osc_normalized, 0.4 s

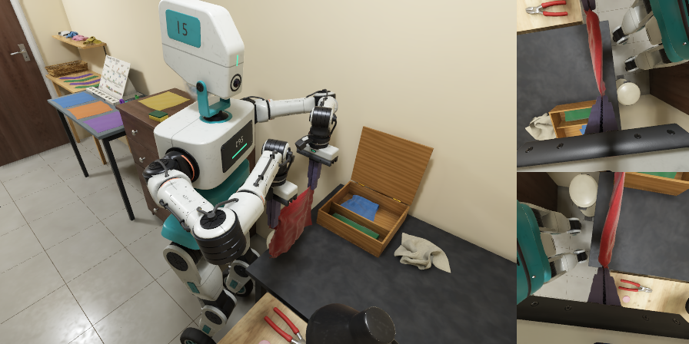R 306 -91 229, -1 0 -100, 96 -29 -1, 2. L 371 112 255, -1 0 -100, -95 30 1, 2. Base. Camera 543 -704 883, -35 74 -58, 91 42 0

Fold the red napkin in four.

[-0.083, 0.027, -0.060, 0.000, 0.000, 0.000, 1.00, -0.084, 0.028, -0.047, 0.000, 0.000, 0.000, 1.00, 0.000, 0.000, 0.000]
